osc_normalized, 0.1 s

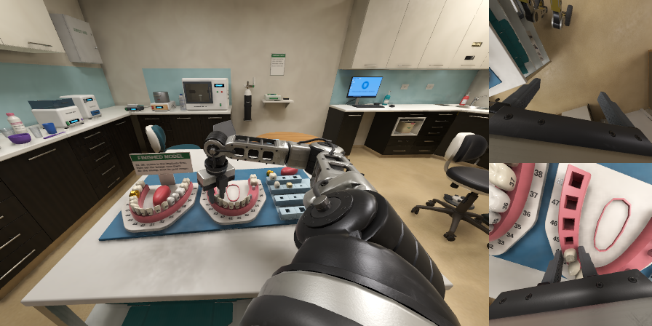R 407 -407 915, 13 -5 -99, -35 -94 0, 30. L 377 298 1240, 0 0 -100, 0 100 0, 110. Base. Head -58 28. Camera 88 -77 1288, 47 -75 -47, -85 -53 0

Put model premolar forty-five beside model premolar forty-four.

[0.000, 0.000, 0.043, 0.000, 0.000, 0.000, 0.35, 0.000, 0.000, 0.000, 0.000, 0.000, 0.000, -1.00, 0.000, 0.000, 0.000, 0.000, 0.000]
